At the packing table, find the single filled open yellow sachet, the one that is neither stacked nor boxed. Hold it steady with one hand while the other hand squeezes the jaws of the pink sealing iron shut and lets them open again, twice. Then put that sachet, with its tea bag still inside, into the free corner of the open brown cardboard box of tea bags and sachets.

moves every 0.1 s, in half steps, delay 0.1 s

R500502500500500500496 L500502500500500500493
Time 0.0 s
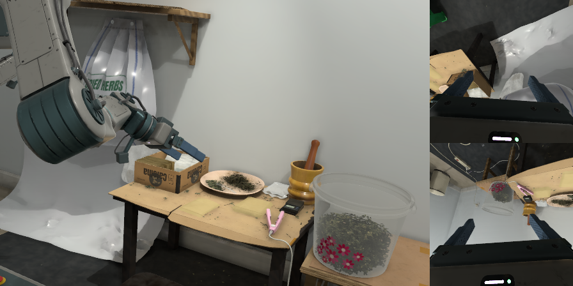C515 R490573502577554533447526581110e447530395 L353583636531592524435502576110e298568549

R499498503504502503500 L502498499504502500500
R500496509511508503492 L507490501510508497487
R501488522523516508500 L514476501520516496500
R501482536535524515488 L523460506533526494481
R503472551548534522500 L535446506545536491500
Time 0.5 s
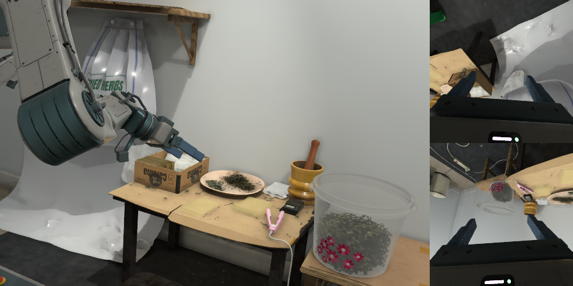C515 R490572504578554533450521584102e447532396 L354581636533590527438499579097e298568548

R504466562560540527496 L543432508557544487493
R505462572566546530500 L549422507563550486500
R503460578570548533496 L551418506568552486493
R504458580571548534500 L555414504569554485500
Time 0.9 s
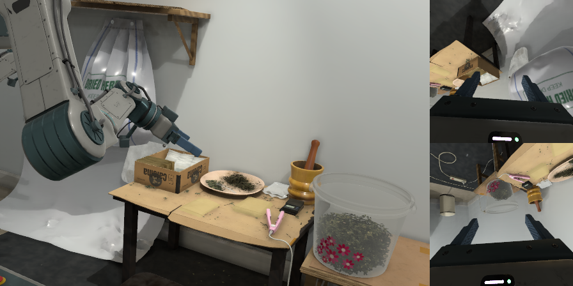C515 R491567513577554533468488594094e445541405 L360571638546578542457478587083e298569543

R504458580572546536495 L554416503569554485494
R504458582571546539500 L555414500569554485500
R504458582569546540495 L554414498569552485493
R504456587569546543500 L553414496569552485500
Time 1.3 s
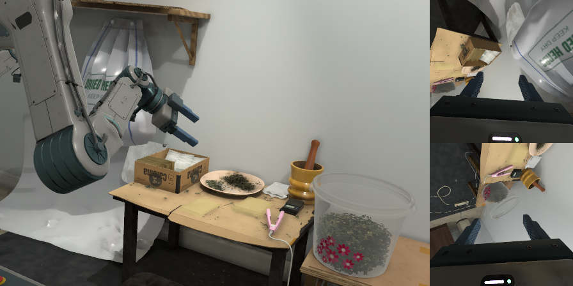C515 R492560526575556535499448585085e444553420 L369557638566555551480447582070e296570540

R504454587569546543495 L550414496569554485493
R503452589568546545500 L549414494569554485500
R502452592566546546495 L550414491569554485494
R503452594563546550500 L550414491569554485500
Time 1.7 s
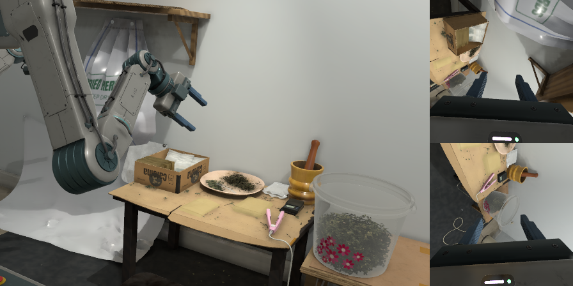C515 R492553540570560538534424556075e444561439 L378543638584530545497420560056e294569543

R502452597563546553495 L549414489569554485500
R502452597559546554500 L544420490565550485500
R501452599556546556495 L539428488559546486500
R502456601550548559500 L530442488549538489500
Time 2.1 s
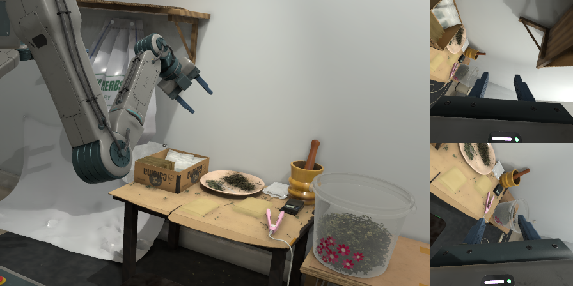C515 R493545556563565543566426515065e446563461 L386529637596510526503403525050e296567552

R502462604545548562495 L522458490536528492500
R500474605538550566500 L514474492524518494500
R498486606531550570500
R498494601524548569500
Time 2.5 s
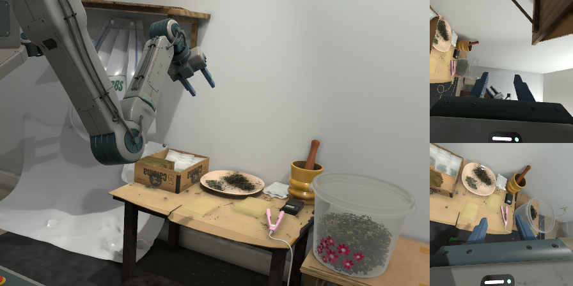C515 R494539573551573545586454477055e449561484 L391521635600500509500400502050e299564559

R498498592516544564500
R498500576510536552500
R498500556507528537500
R498502533503518523500
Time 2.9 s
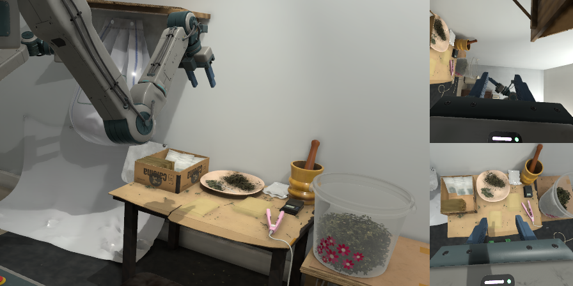C515 R493538588533584543587490452055e451554503 L391521635600499508499400500050e300564560

hold
R498500505
R500500500501500502500
hold
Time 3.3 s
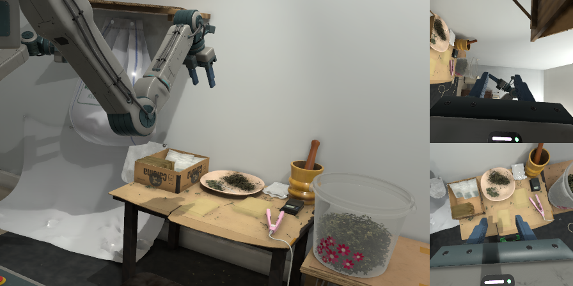C515 R493538593528587542583499445055e452551508 L391521635600499508499400500050e300564560

hold
hold
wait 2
R498502496
L499502498
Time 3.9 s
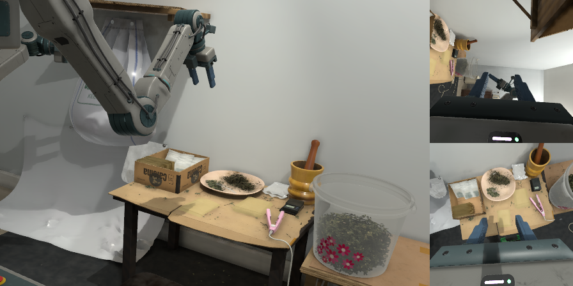C515 R493538593528587542584500445055e452551508 L391521635600499508499400500050e300564560

hold
hold
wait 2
R499506498 L499504498
R499512498e499510503 L499512498e502510504
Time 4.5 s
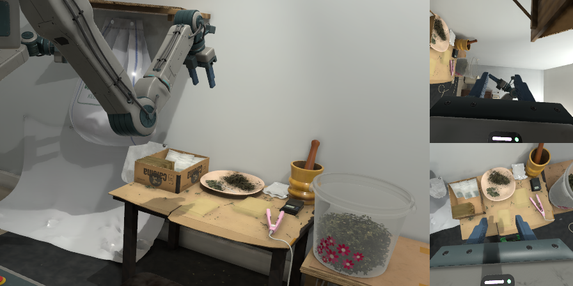C515 R493538593528587542584500445055e452551507 L391521635600499508499400500050e300564560

R499522498e499520503 L499522498e502520504
R499530498e500532504 L499532498e502532504
R500540500e500540504 L499540498e502540504
R499548498e499548503 L499548498e502548504
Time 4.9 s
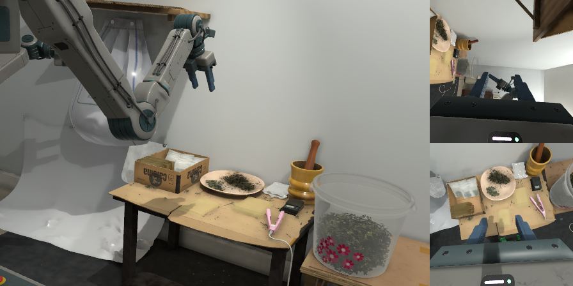C515 R493542593528587542584500445055e452554507 L391525635600500508500400500050e300566560

R499558498e498554501 L499558498e501554502
R499566498e496560497 L499566498e500556500
R499568498e496560497 L499568498e499558498
R499566498e496560497 L499566498e500556500
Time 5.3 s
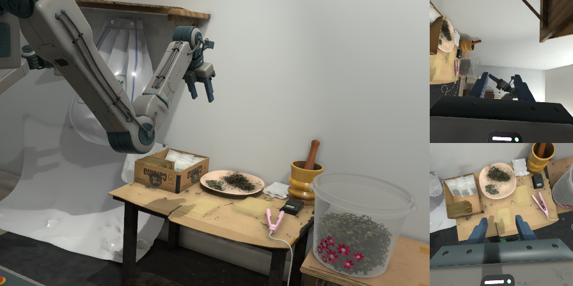C515 R493551593528587542584500445055e452562507 L391534635600500508500400500050e300575560

R499560498e498556501 L499560498e501556502
R500556500e499556503 L499558498e501556502
R500556500e499556503 L499556498e502556504
R500556500e499556503 L499558498e502556504
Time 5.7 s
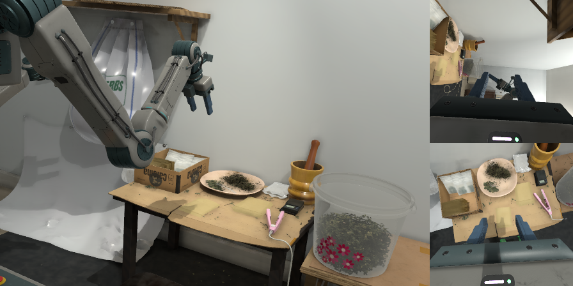C515 R493561593528587542584500445055e451572506 L391544635600499508499400500050e299584559

R499558498e498556501 L499558498e501556502
R499556498e499556503 L499556498e501554502
R499558498e498556501 L499558498e501554502
R499556498e499554503 L499556498e501554502
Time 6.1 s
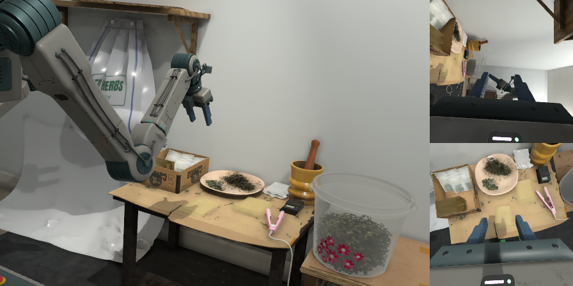C515 R493570593528587542584500445055e451581507 L391553635600499508499400500050e299593559

R499556498e501554502 L499556498e502554504
R499558498e500556500 L499558498e501554502
R499556498e501554502 L499556498e502554504
R499556498e499554503 L500556500e502554504
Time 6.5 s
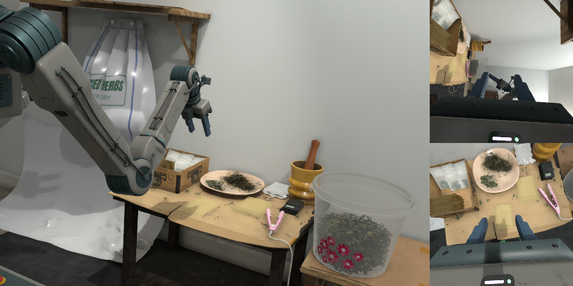C515 R493580593528587542584500445055e451590506 L391562635600499508499400500050e299602559

R499552498e500554504 L500554500e500554504
R500556500e499554503 L499556498e500554504
R500554500e499554503 L499556498e499554503
R500558500e498554501 L499558498e499554503
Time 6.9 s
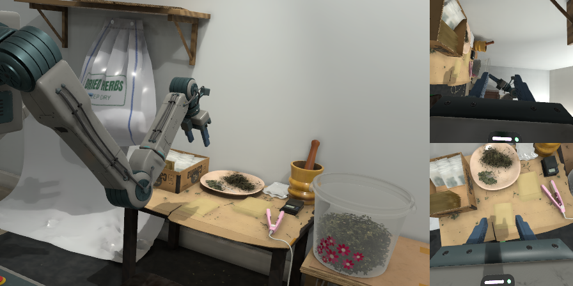C515 R493588593528587542584500445055e452599507 L391571635600499508499400500050e300611559

R499556498e501554502 L499556498e499554503
R499556498e500556500 L499556498e499554503
R499556498e500556500 L499556498e499554503
R499556498e501554502 L499556498e501554502
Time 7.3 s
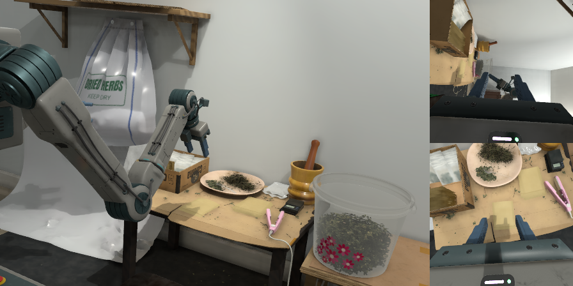C515 R493597593528587542584500445055e451608507 L391580635600499508499400500050e299620559

R499556498e499554503 L500556500e499554503
R499554498e499554503 L500554500e500554504
R500554500e499554503 L500554500e500554504
R500554500e499554503 L499554498e500554504
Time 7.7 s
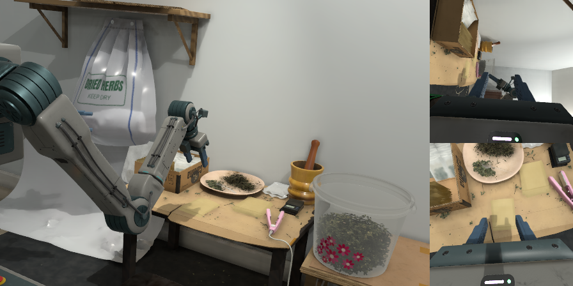C515 R493606592528587542584500445055e451617506 L391589635600499508499400500050e299629559

R500556500e499554503 L499556498e499554503
R499558498e500556500 L499558498e499554503
R499558498e500556500 L499558498e501554502
R499554498e501554502 L499554498e499554503
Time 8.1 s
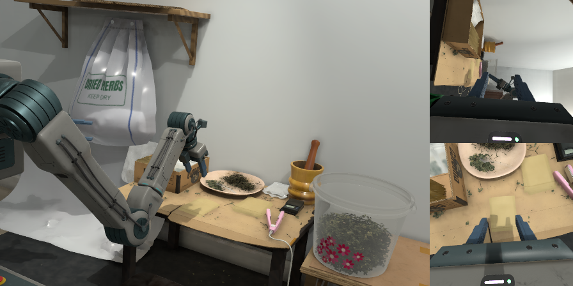C515 R493615593528587542584500445055e451626507 L391598635600500508500400500050e300638559

R500548500e503552505 L499548498e501552506
R500538500e505546509 L499540498e502548508
R500528500e504534507 L500530500e502536508
R499518498e502522504 L500520500e501522506
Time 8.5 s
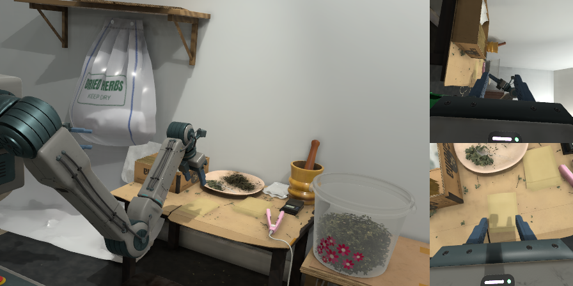C515 R493623593528587542584500445055e452635507 L391605635600500508500400500050e300647559

hold
hold
hold
L499502498
hold
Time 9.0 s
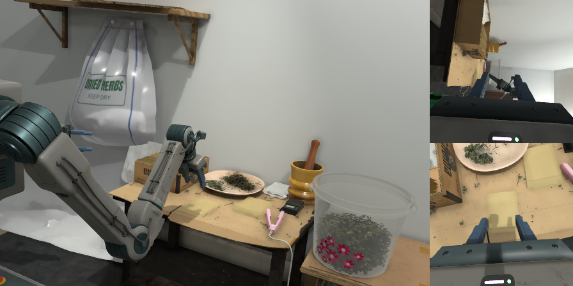C515 R493624592528587542584500445055e452637507 L391607635600500508499400500050e300650560

hold
R505508509
R512516518
R524528537502500499500
R537540555
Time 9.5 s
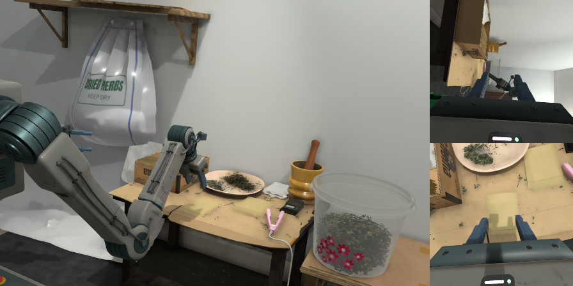C515 R494626594527587542584500445055e452637508 L391607635600499508499400500050e300650560

R550552571504500498500
R556560583
R556564583505498497500
R551562577
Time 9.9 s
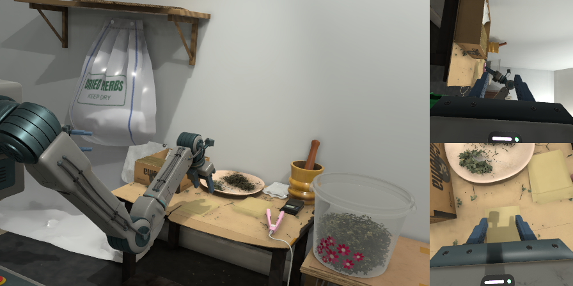C515 R502634606528586543584500445055e452635513 L391607635600500508500400500050e300650560

R539558559
R529552541
R517546523
R508538511
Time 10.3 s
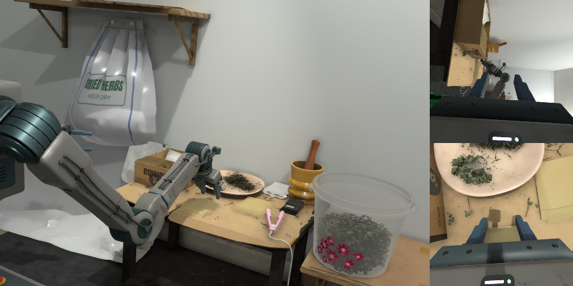C515 R508643615528585544584500446055e452631518 L391607635600499508499400500050e300650560

R502530504
R500522500
hold
hold
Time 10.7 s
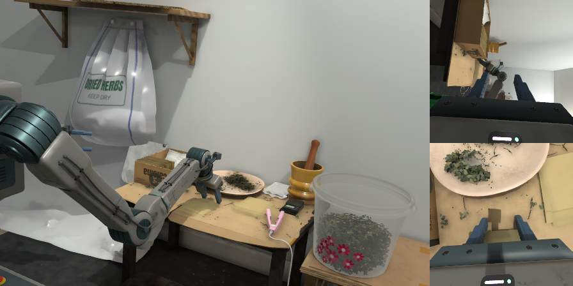C515 R509648616528585544584500446055e451631518 L391607635600499508499400500050e300650560

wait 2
R496504497500500500500
R493502492
R489500483
R480500472
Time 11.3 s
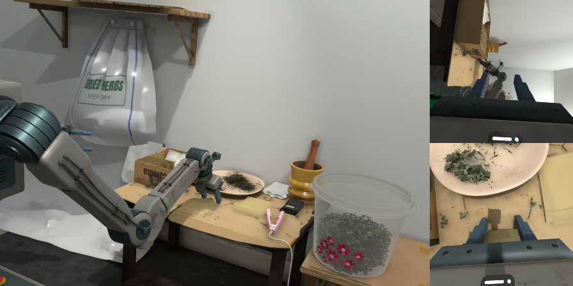C515 R509648616529585545584500446055e451632518 L391607635600499508499400500050e300650560

R474498460
R469498451
R465500444
R465500444
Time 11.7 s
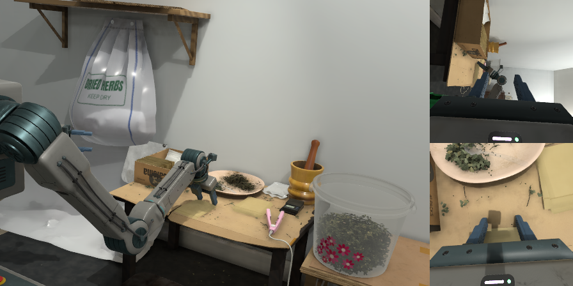C515 R505647609529585545584500446055e450636513 L391607635600499508499400500050e300650560

R466502446
R471500454
R476502463
R482500476
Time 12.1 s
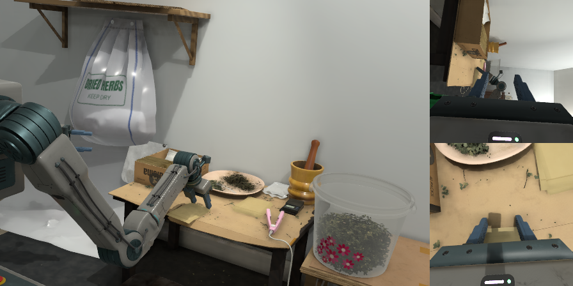C515 R499647601529585545584500446055e448641505 L391607635600499508499400500050e300650560

R487502484
R493500492
hold
hold
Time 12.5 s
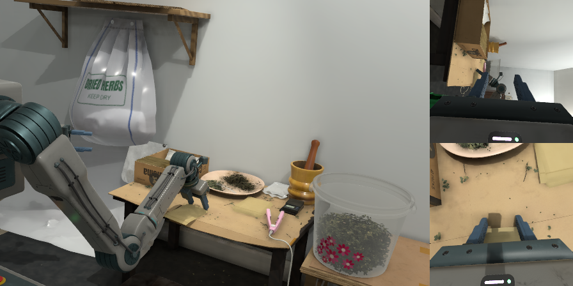C515 R497647598529585544584500446055e447643502 L391607635600499508499400500050e300650560

hold
hold
hold
hold
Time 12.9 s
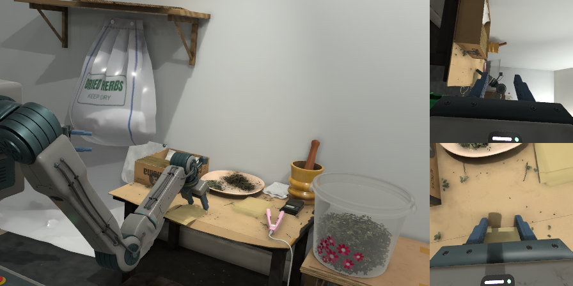C515 R497647598529585544584500446055e447643502 L391607635600499508499400500050e300650560

R501496502
R502488504500500500497
R503472505501500497496
R501456502500498496500
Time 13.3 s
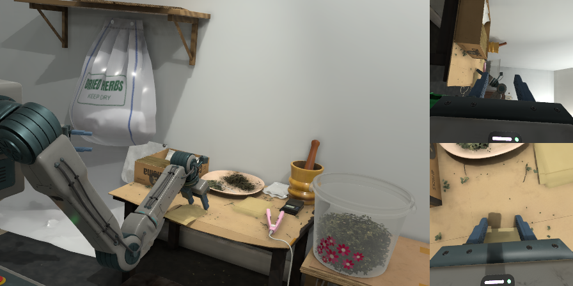C515 R498646599529585544584500446055e447642502 L391607635600499508499400500050e300650560

R495444491501494488500
R487440475498488479500
R477448453496482463494
R466460437495474448489
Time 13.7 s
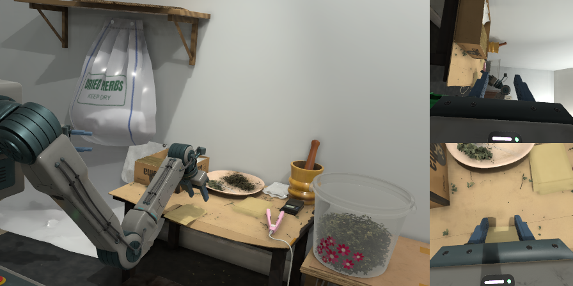C515 R497638597533583545586493449045e448641504 L391607635600499508499400500050e300650560

R458470423495468437500
R453478417493464429495
R450482411493462424500
R447484410493460424496
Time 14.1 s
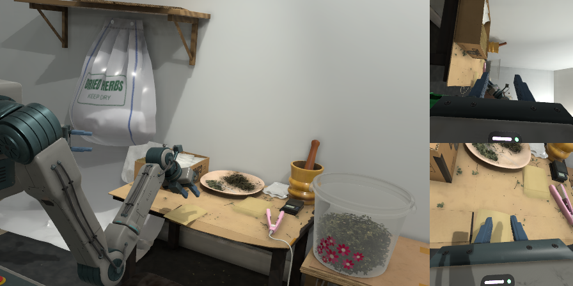C515 R490632585551569551586462465035e438649493 L391607635600499508499400500050e300650560

R445484411492460422500
R445488416492460422495
R450502425494460421500
R457520437494460421496
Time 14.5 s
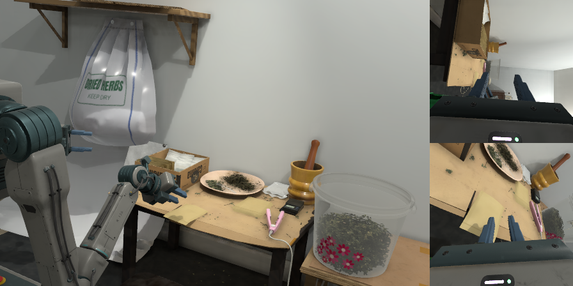C515 R482630571564547561567427486026e422657472 L391607635600499508499400500050e300650560

R465544453495460423500
R473564467493460424500
R479576477494462430500
R481576485495466437500
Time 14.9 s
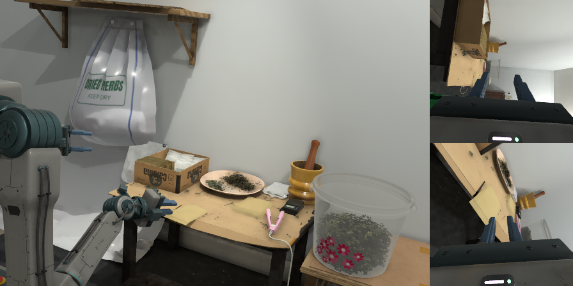C515 R476636564563522574532405500022e413656446 L391607635600499508499400500050e300650560

R485562490497474452500
R488548495497480465500
R494528497498488480500
hold
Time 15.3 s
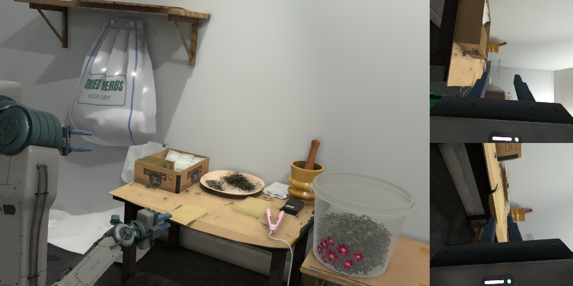C515 R474646562556507583506400505022e412653433 L391607635600499508499400500050e300650560

hold
hold
hold
R502502504
R504502507
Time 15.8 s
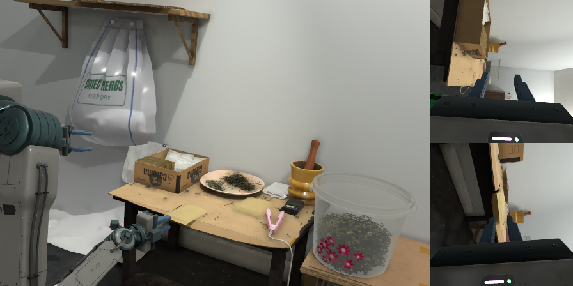C515 R474647562554506584503400505022e412653432 L391607635600499508499400500050e300650560

R509502516
R513502520
R520502528
R522504532
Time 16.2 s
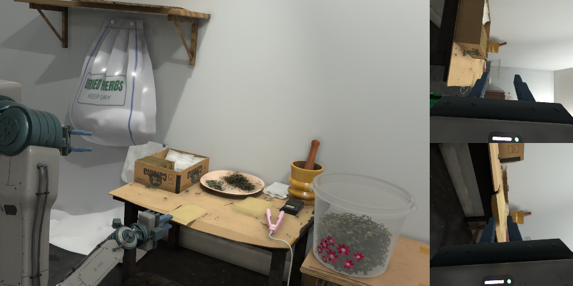C515 R475647564554506584503400505022e413653434 L391607635600499508499400500050e300650560

R523504533
R519504531
R515502524
R510502515
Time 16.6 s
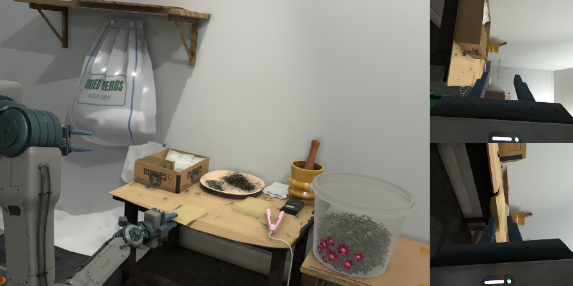C515 R479648570555506584503400505022e416655440 L391607635600499508499400500050e300650560

R507502508
hold
hold
R500500500500500500478
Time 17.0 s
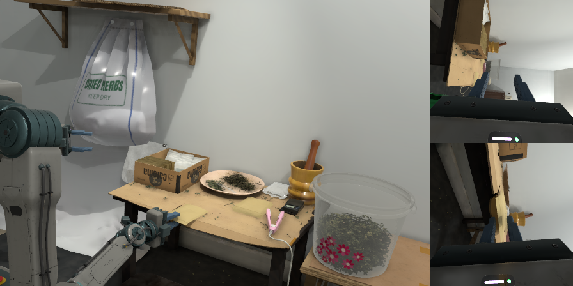C515 R480648571554506584503400505022e417655442 L391607635600499508499400500050e300650560

hold
hold
hold
R499502498
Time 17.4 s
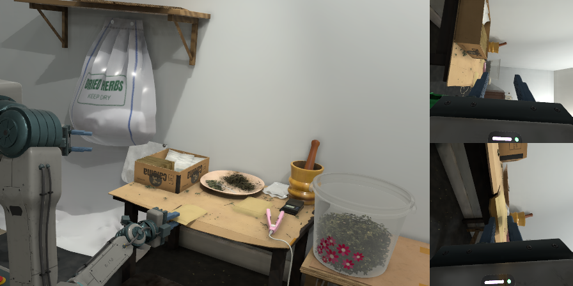C515 R480648571555506584503400505015e417655442 L391607635600499508499400500050e300650560

hold
hold
hold
hold
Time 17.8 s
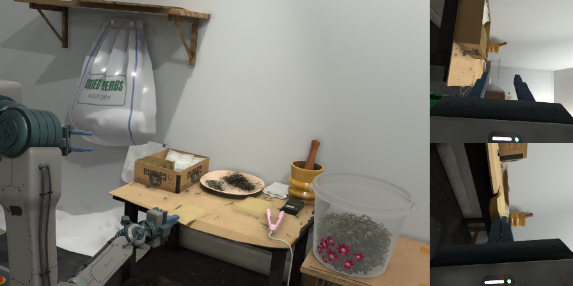C515 R480648571554506584503400505002e417655442 L391607635600499508499400500050e300650560

R500494500
R500484500
R498468501
R496448505502498499500
R490432510502492499500
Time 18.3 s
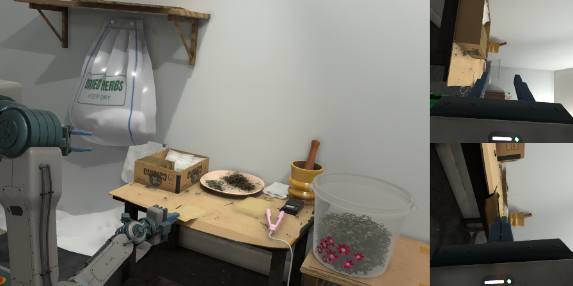C515 R480645571554506584503400505002e417655442 L391607635600499508499400500050e300650560

R481414519502486499500
R471398534502480499500
R458394548502474499500
R443398563504468498500
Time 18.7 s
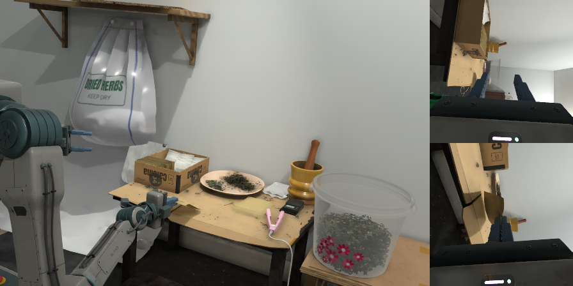C515 R477631575548505587503400505002e422655445 L391607635600499508499400500050e300650560

R432408576504464498500 L500500500
R422420588504464500500 L505498502
R415432596504462500500 L516494505
R410440603504462498500 L533490511
